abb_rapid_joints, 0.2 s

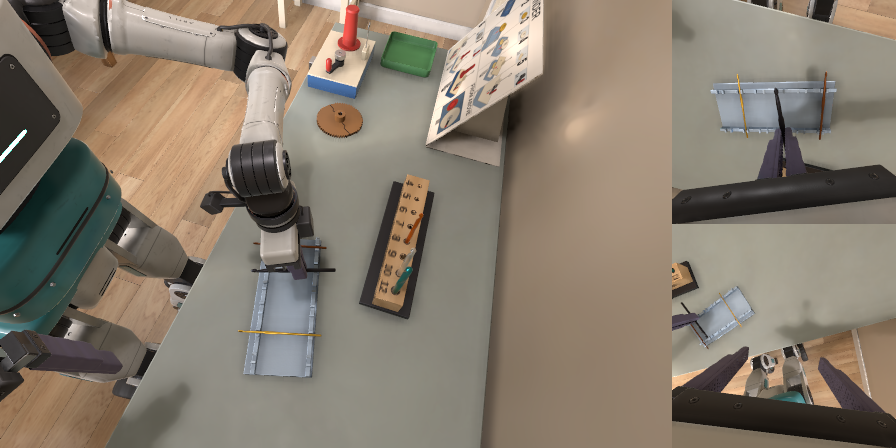R joints 118 67 -84 137 -60 97 -75, 280 -221 254, 4 9 -99, -52 -85 -10, 128. L joints 71 24 -73 103 -114 96 90, 468 53 88, 18 -6 -98, -27 96 -11, 6. Torso joints 344. Base. Camera 542 -174 678, -4 49 -87, 98 20 7
T_ROB_R: MoveAbsJ [117.9,67.1,-84.4,136.7,-59.9,97.0,-75.3], vmax, fine, tool0;
T_ROB_R: g_MoveTo 128.0;
T_ROB_L: MoveAbsJ [71.4,23.7,-72.7,103.0,-113.8,96.5,89.8], vmax, fine, tool0;
T_ROB_L: g_MoveTo 5.7;
Set_torso [344.1];
Set_base [0.0,0.0,0.0];

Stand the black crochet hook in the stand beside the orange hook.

T_ROB_L: MoveAbsJ [71.6,27.3,-66.5,100.7,-107.7,95.3,90.1], vmax, fine, tool0;
T_ROB_L: g_MoveTo 0.0;
Set_base [-0.1,0.0,0.0];
